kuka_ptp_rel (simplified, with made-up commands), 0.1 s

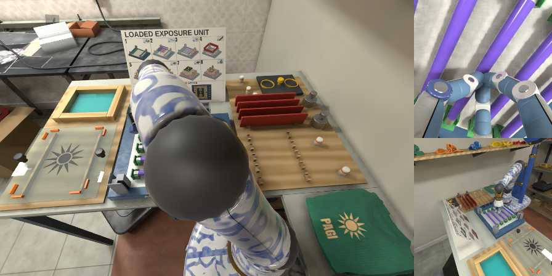R joints 91 -24 113 106 26 67 14, 389 244 77, -2 3 -100, 100 -1 -2, 0, tips 0 -6 147, 4 4 146, -7 4 146. Torso joints 363. Base. Head -5 53. Camera 14 145 579, 60 -5 -80, -9 -100 0

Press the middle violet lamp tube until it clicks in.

PTP_REL {A1 2.69, A2 -1.48, A3 0.77, A4 -2.56, A5 0.98, A6 1.67, A7 -1.31}
GRIP(12.9)
SET_thumb({thumb_x 0.0, thumb_y 1.1, thumb_z -0.5})
SET_index({index_x -0.6, index_y -0.6, index_z -1.0})
SET_middle({middle_x 0.9, middle_y -0.3, middle_z -1.0})
